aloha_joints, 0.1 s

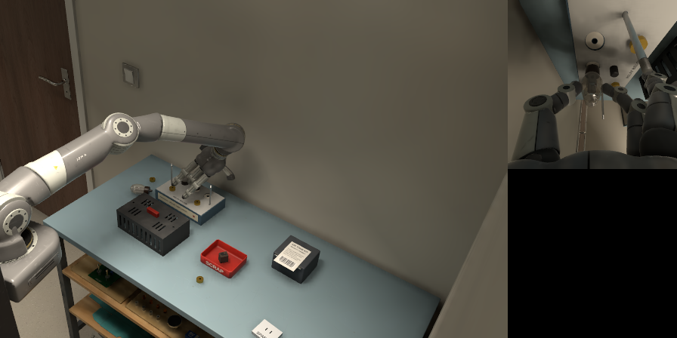R joints 9 79 -50 45 44 107 112, 765 -199 114, 13 49 -86, -97 25 0, 33, tips 0 -30 175, 30 94 177, 0 26 177, -30 94 176. Torso joints 874. Base. Camera -629 -861 1272, 77 25 -58, 37 -93 9
[0.160, 1.374, -0.876, 0.788, 0.772, 1.874, 1.948, 0.22, 0.000, -0.030, 0.175, 0.030, 0.094, 0.177, 0.000, 0.026, 0.177, -0.030, 0.094, 0.176, 0.874, 0.000, 0.000, 0.000]

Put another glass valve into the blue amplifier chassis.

[0.159, 1.378, -0.876, 0.786, 0.774, 1.870, 1.951, 0.12, 0.000, -0.011, 0.169, 0.030, 0.095, 0.177, 0.000, -0.003, 0.165, -0.030, 0.094, 0.176, 0.874, 0.000, 0.000, 0.000]
